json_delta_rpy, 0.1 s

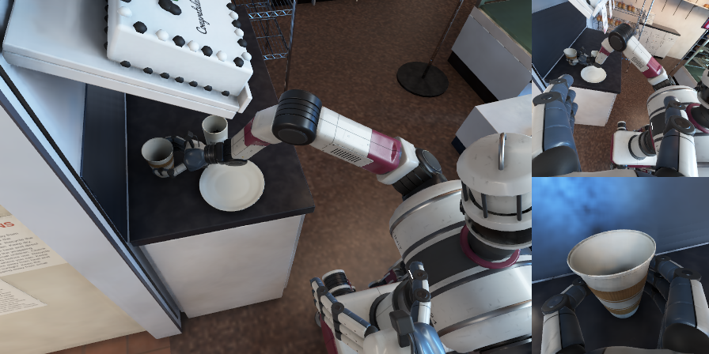R 726 -539 61, 95 -24 -20, -25 -97 0, 67, tips 0 -46 145, 23 38 147, 0 38 147, -23 38 147. L 392 50 432, -7 -92 -39, -99 1 16, 126, tips 0 76 145, 23 -74 147, 0 -74 147, -23 -74 147. Camera 592 173 952, -15 -54 -83, -97 23 3

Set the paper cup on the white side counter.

{"right": {"position": {"x": -2.8, "y": 1.0, "z": 2.7}, "grip": 0.40}}
